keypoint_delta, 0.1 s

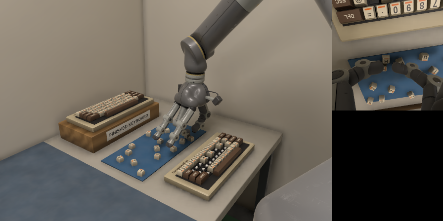R 80 460 851, -4 100 -4, -74 -6 -67, 14, tips 0 -20 158, 30 125 157, 0 18 160, -30 125 157. Camera 497, 0 41 91, 100 0 0

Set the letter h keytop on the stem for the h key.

R500505500501500506497499496t500500500i500500500m500500500r500499501
